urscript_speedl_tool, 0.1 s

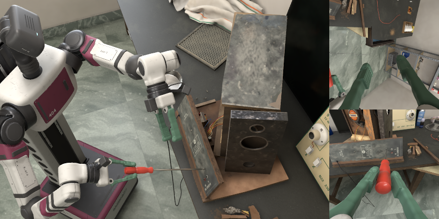R -202 1156 578, 88 40 23, 10 32 -94, 21. L -54 933 575, 23 65 -73, 50 -72 -48, 48. Camera 1349, -6 81 58, 100 8 0

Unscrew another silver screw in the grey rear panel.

speedl(in_tool([0.004, 0.002, -0.060, 0.05, -0.03, 0.28]), a=5) # right
rq_move(255) # right
speedl(in_tool([0.001, -0.005, 0.004, 0.00, -0.01, 0.01]), a=5) # left
rq_move(132) # left
